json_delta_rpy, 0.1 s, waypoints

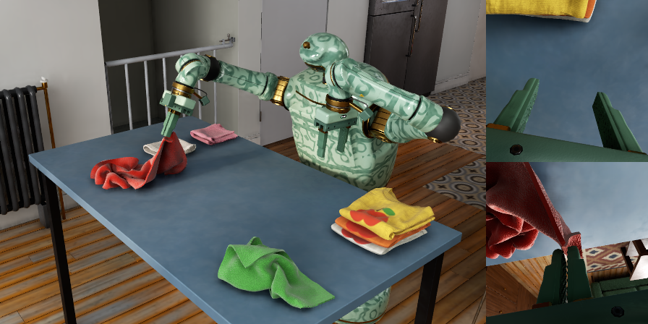R 719 -162 986, 47 1 -88, -3 100 -1, 4. L 491 297 1014, 0 -10 -99, 99 -11 1, 60. Base. Camera 1529 1162 1553, -59 -70 -40, -77 64 0

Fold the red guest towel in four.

{"right": {"position": {"x": -20.7, "y": 12.0, "z": 68.2}, "rotation": {"roll": 0.2, "pitch": -4.5, "yaw": 0.0}}, "left": {"position": {"x": 0.7, "y": 0.1, "z": -0.4}, "rotation": {"roll": -0.4, "pitch": -0.1, "yaw": 0.0}}, "base": {"forward": 0.2, "left": 0.6, "turn_left": 0.0}}
